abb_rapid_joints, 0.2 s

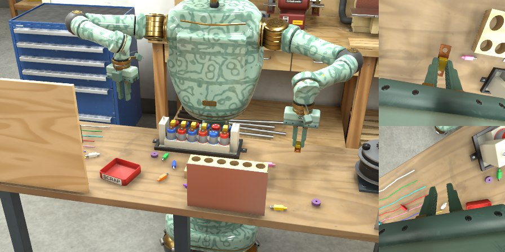R joints 119 71 -109 133 -117 105 -138, 348 -291 176, -1 0 -100, 25 97 0, 21. L joints 82 64 -77 102 120 -111 -110, 467 359 119, 0 0 -100, -5 -100 0, 15. Torso joints 340. Base. Camera 1828 294 917, -85 -19 -49, -21 98 -1
T_ROB_R: MoveAbsJ [118.8,71.2,-109.0,133.4,-116.6,105.1,-137.6], vmax, fine, tool0;
T_ROB_R: g_MoveTo 21.0;
T_ROB_L: MoveAbsJ [81.8,64.3,-76.7,102.4,119.6,-111.0,-109.7], vmax, fine, tool0;
T_ROB_L: g_MoveTo 15.0;
Set_torso [340.4];
Set_base [0.0,0.0,0.0];

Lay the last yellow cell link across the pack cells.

T_ROB_R: MoveAbsJ [118.5,71.2,-109.2,133.4,-116.7,104.7,-137.5], vmax, fine, tool0;
T_ROB_L: MoveAbsJ [85.5,61.0,-79.6,110.8,122.2,-112.9,-96.3], vmax, fine, tool0;
T_ROB_L: g_MoveTo 0.0;
Set_torso [342.2];
